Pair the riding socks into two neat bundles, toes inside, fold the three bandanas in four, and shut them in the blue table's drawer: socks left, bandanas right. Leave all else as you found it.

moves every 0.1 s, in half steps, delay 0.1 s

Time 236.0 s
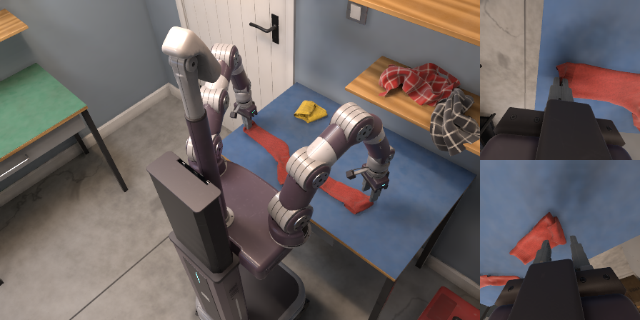C550 R587807457500600500534500406040e554693434 L477825571504600496573495432004e466708539

L498498501
hold
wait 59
L502498503
L502498508
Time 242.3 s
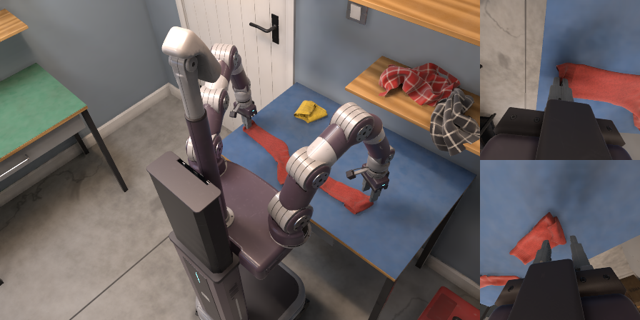C550 R587807457500600500534500406040e554693434 L477825572504600496573495432004e466709539

L503498510
L503498510502500499500
L503498510
L502498511
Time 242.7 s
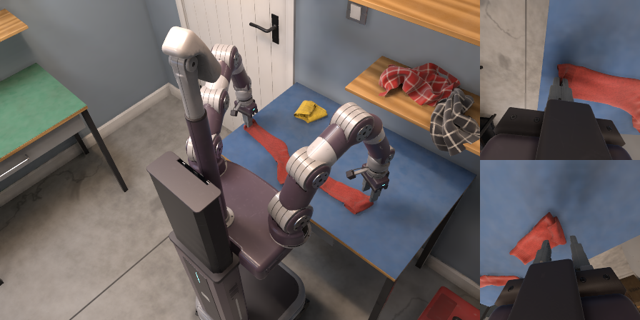C550 R587807457500600500534500406040e554693434 L478825574504600497573495432004e466710540

L502498511
L503498510
L503498510
L503498510
